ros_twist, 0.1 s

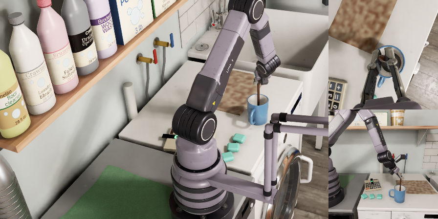R 500 -1 175, 53 37 -76, 57 -82 0, 7. Camera -950 -536 1182, 68 45 -58, 48 -87 -11

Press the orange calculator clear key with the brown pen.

twist: {linear: {x: -0.001, y: 0.003, z: -0.137}, angular: {x: 0.00, y: 0.00, z: 0.00}}
gripper: {position: 0.000}
